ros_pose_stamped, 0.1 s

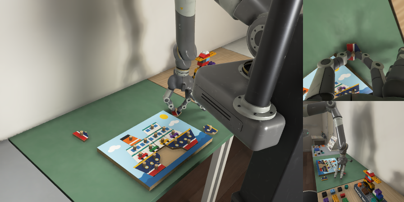R 542 -73 34, 0 0 -100, -34 -94 0, 9, tips 0 -19 176, 30 125 157, 0 14 179, -30 125 157. Base. Camera -436 630 782, 74 -43 -52, -45 -89 9
pose: {position: {x: 0.5417, y: -0.0727, z: 0.0338}, orientation: {x: -0.985, y: 0.171, z: 0.000, w: 0.001}}
gripper: {position: 0.0095}
thumb: {thumb_x: 0.0000, thumb_y: -0.0187, thumb_z: 0.1761}
index: {index_x: 0.0303, index_y: 0.1250, index_z: 0.1565}
middle: {middle_x: 0.0000, middle_y: 0.0141, middle_z: 0.1790}
ring: {ring_x: -0.0303, ring_y: 0.1246, ring_z: 0.1571}
base: {forward: 0.0000, left: 0.0000, turn_left: 0.000}

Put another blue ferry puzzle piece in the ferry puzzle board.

pose: {position: {x: 0.5419, y: -0.0729, z: 0.0336}, orientation: {x: -0.985, y: 0.171, z: 0.000, w: 0.001}}
gripper: {position: 0.0000}
thumb: {thumb_x: 0.0000, thumb_y: -0.0157, thumb_z: 0.1751}
index: {index_x: 0.0303, index_y: 0.1230, index_z: 0.1585}
middle: {middle_x: 0.0000, middle_y: 0.0071, middle_z: 0.1760}
ring: {ring_x: -0.0303, ring_y: 0.1236, ring_z: 0.1581}
base: {forward: -0.0001, left: 0.0000, turn_left: 0.000}
